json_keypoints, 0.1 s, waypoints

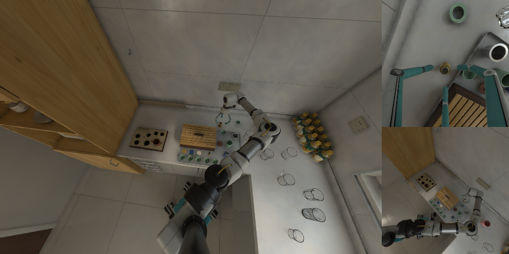R 302 -724 92, 0 0 -100, -59 80 0, 71, tips 0 -43 199, 36 21 199, -36 21 199. Base. Head -46 59. Camera 48 -62 1073, 36 -37 -86, -72 -70 0
{"arm": {"points": [302.2, -723.6, 212.2, 328.9, -760.5, 92.1, 274.6, -686.9, 92.2], "thumb": [0.0, -42.7, 199.0], "index": [36.3, 20.7, 199.5], "middle": [-36.3, 20.9, 199.3]}, "base": [0.0, 0.0, 0.000], "head": [-0.799, 1.026]}

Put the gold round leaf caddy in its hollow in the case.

{"arm": {"points": [302.1, -723.5, 206.2, 328.3, -759.7, 86.2, 275.2, -687.8, 86.2], "thumb": [0.0, -40.1, 199.0], "index": [33.9, 19.2, 199.5], "middle": [-33.9, 19.5, 199.3]}, "base": [0.1, 0.0, 0.001]}
